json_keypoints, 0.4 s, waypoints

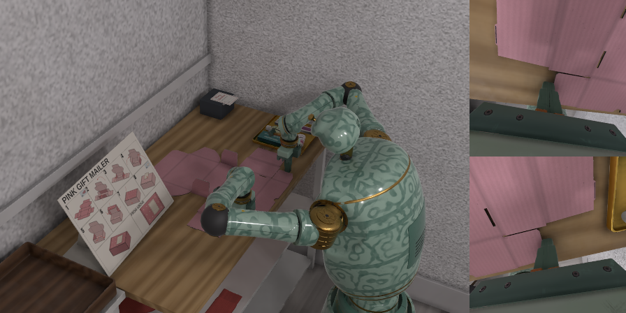R 456 -248 812, 0 -5 -100, -1 -100 5, 0. L 457 125 813, 0 -8 -100, -1 -100 8, 0. Base. Camera -322 1626 2276, 39 -72 -57, -88 -48 1
{"right": {"points": [455.9, -242.2, 932.2, 456.1, -237.8, 811.9, 456.0, -257.8, 812.8]}, "left": {"points": [456.9, 135.0, 932.4, 456.5, 115.2, 813.6, 456.7, 135.1, 812.0]}, "base": [0.0, 0.0, 0.000]}

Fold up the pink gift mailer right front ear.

{"right": {"points": [456.4, -241.0, 928.9, 456.6, -235.6, 808.6, 456.5, -255.6, 809.3]}, "left": {"points": [457.2, 163.7, 943.4, 456.8, 100.0, 841.0, 457.1, 122.5, 830.0]}, "base": [0.1, 0.0, 0.000]}
